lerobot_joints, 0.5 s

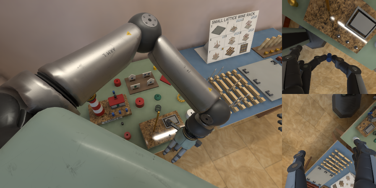R joints -18 129 23 122 -68 30 52, 424 -369 1165, 0 0 -100, 0 100 0, 126, tips 0 -75 145, 23 74 147, 0 74 147, -23 74 147. L joints 90 -6 -112 108 -68 -3 6, 310 -73 906, -6 3 -100, 95 -29 -7, 9, tips 0 14 144, 23 -78 145, 0 -12 146, -23 -78 145. Torso joints 818. Base. Head 26 57. Camera 117 27 1531, 49 24 -84, 43 -90 0
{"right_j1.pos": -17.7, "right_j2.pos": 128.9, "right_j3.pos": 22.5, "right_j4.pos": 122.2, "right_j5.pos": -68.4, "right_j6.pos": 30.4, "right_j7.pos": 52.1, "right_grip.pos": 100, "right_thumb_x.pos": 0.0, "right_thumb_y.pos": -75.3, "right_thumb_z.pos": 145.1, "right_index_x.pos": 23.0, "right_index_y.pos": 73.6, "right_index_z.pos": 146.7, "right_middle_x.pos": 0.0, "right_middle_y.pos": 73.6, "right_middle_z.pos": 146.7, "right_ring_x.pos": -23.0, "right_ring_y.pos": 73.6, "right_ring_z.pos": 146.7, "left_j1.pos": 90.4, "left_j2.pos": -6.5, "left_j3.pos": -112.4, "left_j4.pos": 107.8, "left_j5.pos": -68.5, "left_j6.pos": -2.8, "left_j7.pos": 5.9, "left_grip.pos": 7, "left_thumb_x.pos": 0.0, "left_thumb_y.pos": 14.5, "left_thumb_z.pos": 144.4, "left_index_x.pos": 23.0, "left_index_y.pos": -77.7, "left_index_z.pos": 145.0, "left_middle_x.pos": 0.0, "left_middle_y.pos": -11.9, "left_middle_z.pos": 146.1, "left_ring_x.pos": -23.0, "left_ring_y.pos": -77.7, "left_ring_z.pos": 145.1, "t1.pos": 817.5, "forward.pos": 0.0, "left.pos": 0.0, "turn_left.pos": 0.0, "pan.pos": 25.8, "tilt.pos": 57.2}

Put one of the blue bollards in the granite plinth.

{"right_j1.pos": -17.6, "right_j2.pos": 128.7, "right_j3.pos": 22.4, "right_j4.pos": 122.2, "right_j5.pos": -68.5, "right_j6.pos": 30.4, "right_j7.pos": 51.9, "right_grip.pos": 100, "right_thumb_x.pos": 0.0, "right_thumb_y.pos": -75.3, "right_thumb_z.pos": 145.1, "right_index_x.pos": 23.0, "right_index_y.pos": 73.6, "right_index_z.pos": 146.8, "right_middle_x.pos": 0.0, "right_middle_y.pos": 73.6, "right_middle_z.pos": 146.8, "right_ring_x.pos": -23.0, "right_ring_y.pos": 73.6, "right_ring_z.pos": 146.8, "left_j1.pos": 88.8, "left_j2.pos": 0.2, "left_j3.pos": -115.3, "left_j4.pos": 105.2, "left_j5.pos": -65.9, "left_j6.pos": -4.0, "left_j7.pos": 1.7, "left_grip.pos": 0, "left_thumb_x.pos": 0.0, "left_thumb_y.pos": 5.5, "left_thumb_z.pos": 141.4, "left_index_x.pos": 23.0, "left_index_y.pos": -77.3, "left_index_z.pos": 145.2, "left_middle_x.pos": 0.0, "left_middle_y.pos": -0.5, "left_middle_z.pos": 141.2, "left_ring_x.pos": -23.0, "left_ring_y.pos": -77.3, "left_ring_z.pos": 145.2, "t1.pos": 817.5, "forward.pos": 0.0, "left.pos": 0.0, "turn_left.pos": 0.0, "pan.pos": 25.7, "tilt.pos": 57.2}
